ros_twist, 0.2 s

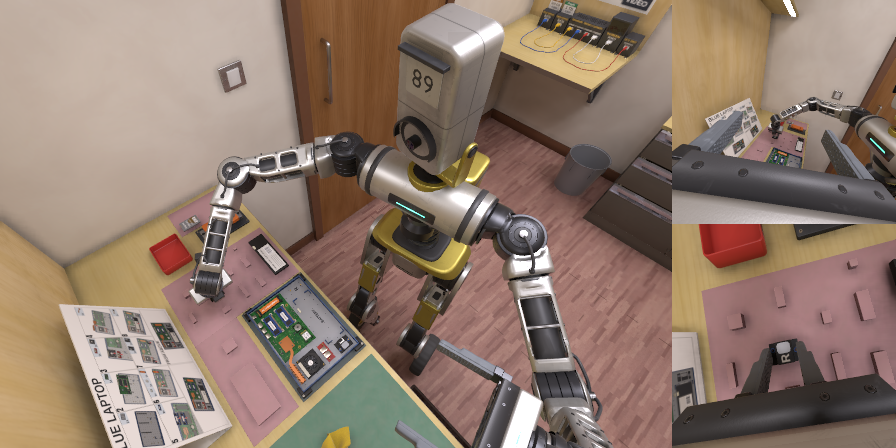R 464 -436 44, -10 -43 -90, -98 21 0, 34. L 453 205 530, 5 -100 -7, -100 -4 -3, 110. Base. Camera 596 182 1020, -46 -38 -80, -61 79 -3

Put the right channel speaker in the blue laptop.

right_twist: {linear: {x: 0.009, y: 0.008, z: -0.031}, angular: {x: 0.01, y: -0.02, z: 0.00}}
right_gripper: {position: 0.034}
left_twist: {linear: {x: 0.000, y: 0.000, z: 0.000}, angular: {x: 0.00, y: 0.00, z: 0.00}}
left_gripper: {position: 0.110}
cmd_vel: {linear: {x: 0.000, y: 0.000}, angular: {z: 0.00}}
